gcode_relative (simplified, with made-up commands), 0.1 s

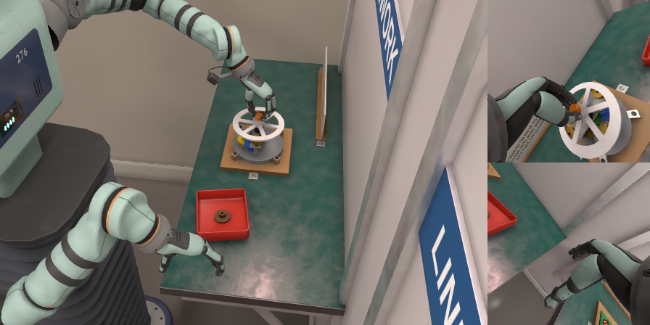R 408 -114 163, 0 0 -100, 96 26 0, 81, tips 13 -10 103, 18 89 104, 3 90 105. L 428 390 125, 0 0 -100, -99 16 0, 13, tips 13 -25 105, 20 -51 105, 5 -49 106. Base. Camera 614 -592 928, -16 70 -70, 97 23 1

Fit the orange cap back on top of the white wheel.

T2 G91 G1 X0.0 Y-0.1 Z0.3 A0.0 B0.0 C0.0 S14.6
T2 M100 (thumb) 0.0 1.0 0.1
T2 M100 (middle) 0.0 -0.9 0.1
